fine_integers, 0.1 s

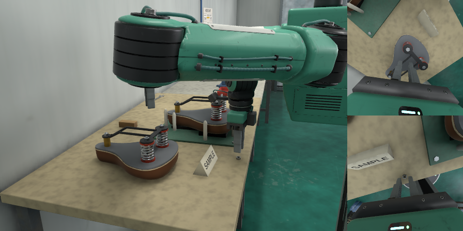R 260 132 41, 0 0 -100, -8 -100 0, 20. L 501 230 186, 0 0 -100, -63 78 0, 17. Base. Camera 118 969 414, 37 -88 -31, -93 -38 -3
25990,13168,4057,31367,-1249,25,1985,50123,22967,18632,-10465,29616,-61,1740,0,0,0

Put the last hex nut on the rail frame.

25852,13257,3591,31431,-1215,46,1985,50111,22918,18640,-10459,29611,-34,1740,10,3,3
